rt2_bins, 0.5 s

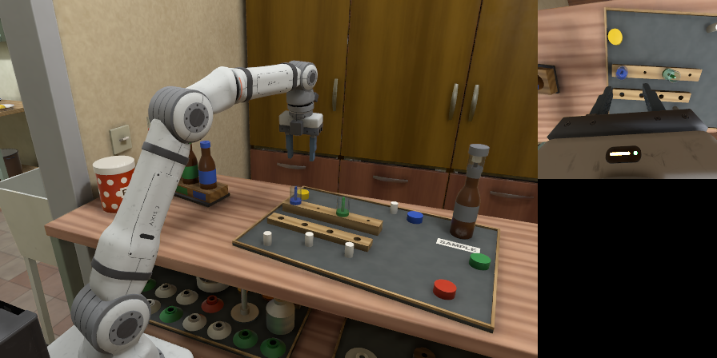R 626 -185 1323, 12 1 -99, 0 -100 -1, 54. Base. Camera -334 -500 1662, 85 37 -38, 39 -92 -1

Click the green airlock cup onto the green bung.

0 121 45 98 127 135 106 130 128 128 128
